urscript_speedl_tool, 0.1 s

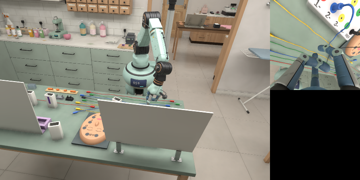R 119 646 847, -23 97 -7, -97 -23 1, 26, tips 0 29 102, 15 9 147, -15 9 146. Base. Camera 755, 2 54 84, 100 -4 0

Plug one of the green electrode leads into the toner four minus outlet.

speedl(in_tool([-0.175, -0.133, 0.007, 0.96, -0.01, 0.20]), a=5)
rq_move(208)
set_thumb([0.000, 0.000, 0.000])
set_index([0.000, 0.000, 0.000])
set_middle([0.000, 0.000, 0.000])
set_base([0.000, 0.000, 0.00])
